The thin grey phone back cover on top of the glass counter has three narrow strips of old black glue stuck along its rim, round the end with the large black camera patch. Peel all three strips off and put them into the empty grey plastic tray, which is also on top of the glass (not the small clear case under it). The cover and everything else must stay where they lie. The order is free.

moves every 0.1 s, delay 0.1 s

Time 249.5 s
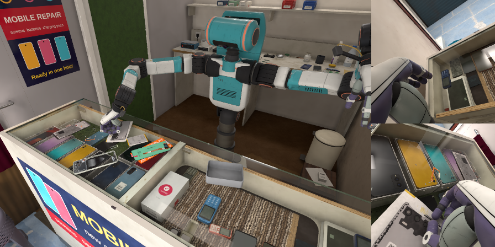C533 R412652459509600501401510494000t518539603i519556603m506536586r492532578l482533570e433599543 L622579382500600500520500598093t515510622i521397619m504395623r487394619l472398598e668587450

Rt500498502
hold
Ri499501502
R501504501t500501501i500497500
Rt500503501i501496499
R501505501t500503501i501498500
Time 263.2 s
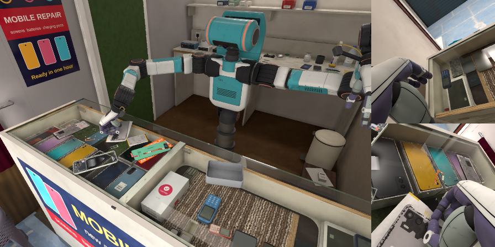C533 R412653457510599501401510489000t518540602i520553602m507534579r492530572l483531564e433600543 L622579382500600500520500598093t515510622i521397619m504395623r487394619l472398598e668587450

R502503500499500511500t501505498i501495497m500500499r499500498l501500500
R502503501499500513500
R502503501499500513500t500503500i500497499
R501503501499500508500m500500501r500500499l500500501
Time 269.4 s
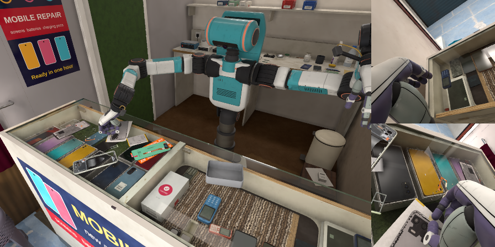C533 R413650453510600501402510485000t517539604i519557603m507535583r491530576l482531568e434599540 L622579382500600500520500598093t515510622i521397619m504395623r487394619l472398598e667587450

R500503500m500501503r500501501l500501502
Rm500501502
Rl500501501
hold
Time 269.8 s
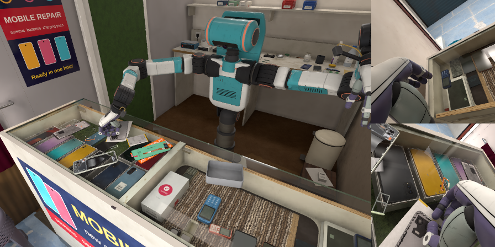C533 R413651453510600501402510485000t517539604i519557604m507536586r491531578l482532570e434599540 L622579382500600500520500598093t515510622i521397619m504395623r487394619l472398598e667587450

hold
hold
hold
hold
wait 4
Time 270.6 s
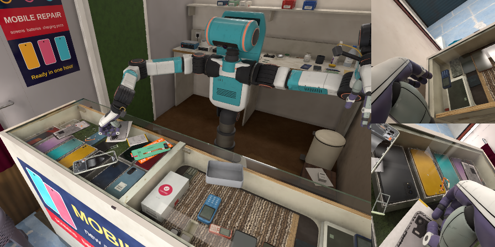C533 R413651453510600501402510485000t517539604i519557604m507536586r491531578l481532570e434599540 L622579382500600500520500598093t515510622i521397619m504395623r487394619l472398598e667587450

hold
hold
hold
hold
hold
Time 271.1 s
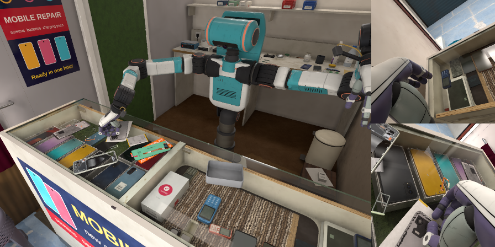C533 R413651453510600501402510485000t517539604i519557604m507536586r491531578l481532570e434599540 L622579382500600500520500598093t515510622i521397619m504395623r487394619l472398598e667587450

hold
hold
hold
hold
hold
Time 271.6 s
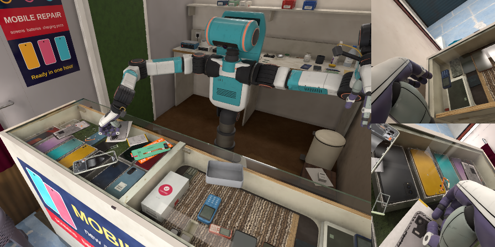C533 R413651453510600501402510485000t517539604i519557604m507536586r491531578l481532570e434599540 L622579382500600500520500598093t515510622i521397619m504395623r487394619l472398598e667587450

hold
hold
hold
hold
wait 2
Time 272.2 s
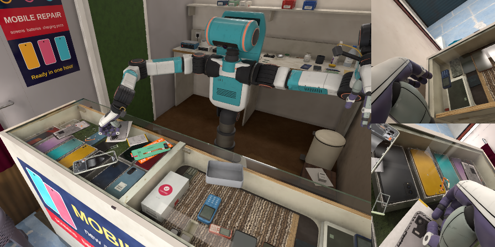C533 R413651453510600501402510485000t517539604i519557604m507536586r491531578l481532570e434599540 L622579382500600500520500598093t515510622i521397619m504395623r487394619l472398598e667587450

hold
hold
hold
hold
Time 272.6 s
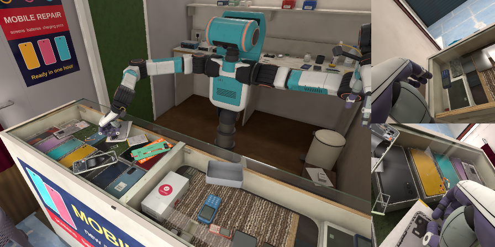C533 R413651453510600501402510485000t517539604i519557604m507536586r491531578l481532570e434599540 L622579382500600500520500598093t515510622i521397619m504395623r487394619l472398598e667587450

hold
hold
hold
hold
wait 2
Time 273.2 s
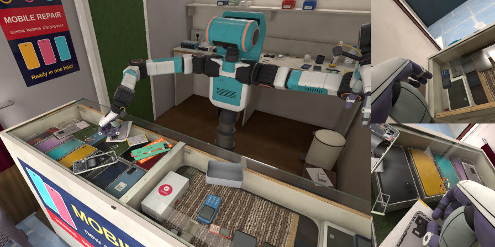C533 R413651453510600501402510485000t517539604i519557604m507536586r491531578l481532570e434599540 L622579382500600500520500598093t515510622i521397619m504395623r487394619l472398598e667587450

hold
hold
hold
hold
hold
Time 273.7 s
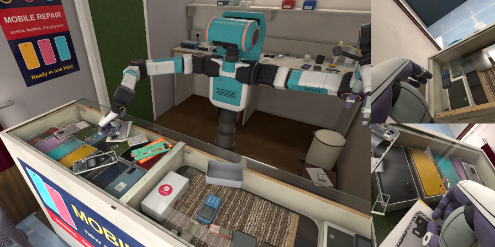C533 R413651453510600501402510485000t517539604i519557604m507536586r491531578l481532570e434599540 L622579382500600500520500598093t515510622i521397619m504395623r487394619l472398598e667587450

hold
hold
hold
hold
hold
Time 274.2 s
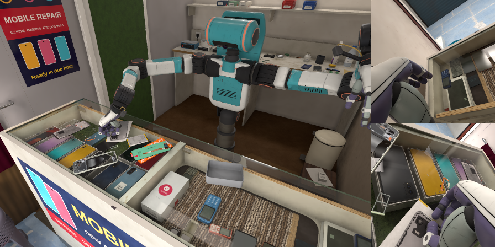C533 R413651453510600501402510485000t517539604i519557604m507536586r491531578l481532570e434599540 L622579382500600500520500598093t515510622i521397619m504395623r487394619l472398598e667587450

hold
hold
hold
hold
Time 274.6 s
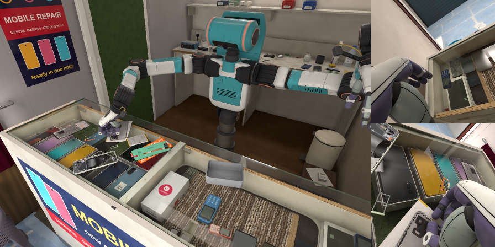C533 R413651453510600501402510485000t517539604i519557604m507536586r491531578l481532570e434599540 L622579382500600500520500598093t515510622i521397619m504395623r487394619l472398598e667587450

hold
hold
hold
hold
hold
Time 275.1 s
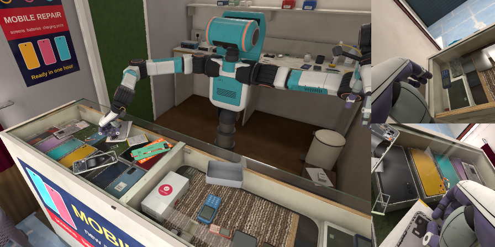C533 R413651453510600501402510485000t517539604i519557604m507536586r491531578l481532570e434599540 L622579382500600500520500598093t515510622i521397619m504395623r487394619l472398598e667587450

hold
hold
hold
hold
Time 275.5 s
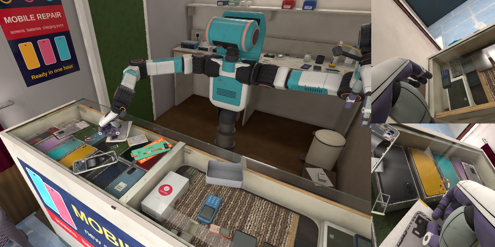C533 R413651453510600501402510485000t517539604i519557604m507536586r491531578l481532570e434599540 L622579382500600500520500598093t515510622i521397619m504395623r487394619l472398598e667587450

hold
hold
hold
hold
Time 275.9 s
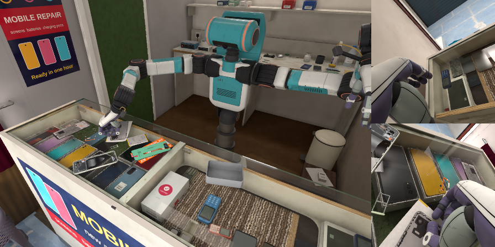C533 R413651453510600501402510485000t517539604i519557604m507536586r491531578l481532570e434599540 L622579382500600500520500598093t515510622i521397619m504395623r487394619l472398598e667587450

hold
hold
hold
hold
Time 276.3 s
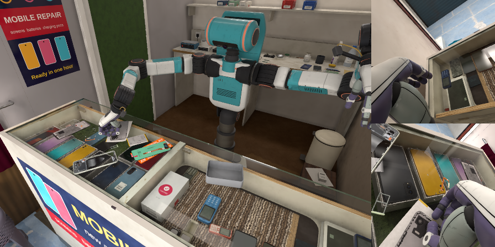C533 R413651453510600501402510485000t517539604i519557604m507536586r491531578l481532570e434599540 L622579382500600500520500598093t515510622i521397619m504395623r487394619l472398598e667587450

hold
hold
hold
hold
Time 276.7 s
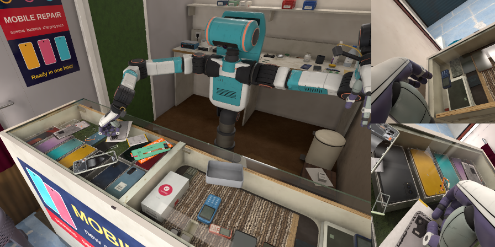C533 R413651453510600501402510485000t517539604i519557604m507536586r491531578l481532570e434599540 L622579382500600500520500598093t515510622i521397619m504395623r487394619l472398598e667587450

hold
hold
hold
hold
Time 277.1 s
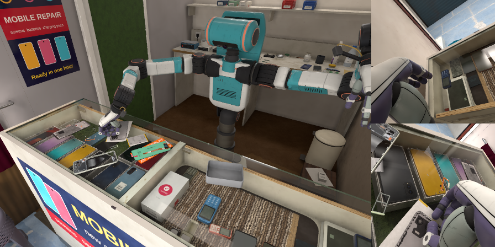C533 R413651453510600501402510485000t517539604i519557604m507536586r491531578l481532570e434599540 L622579382500600500520500598093t515510622i521397619m504395623r487394619l472398598e667587450

hold
hold
hold
hold
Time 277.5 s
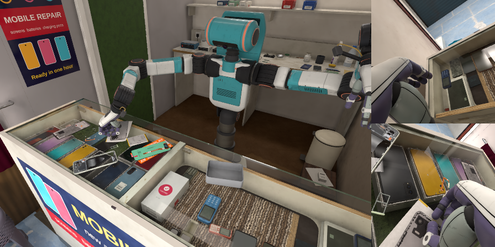C533 R413651453510600501402510485000t517539604i519557604m507536586r491531578l481532570e434599540 L622579382500600500520500598093t515510622i521397619m504395623r487394619l472398598e667587450

hold
hold
hold
hold
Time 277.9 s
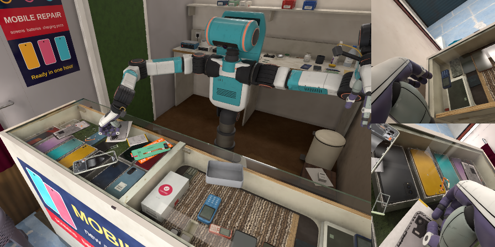C533 R413651453510600501402510485000t517539604i519557604m507536586r491531578l481532570e434599540 L622579382500600500520500598093t515510622i521397619m504395623r487394619l472398598e667587450

hold
hold
hold
hold
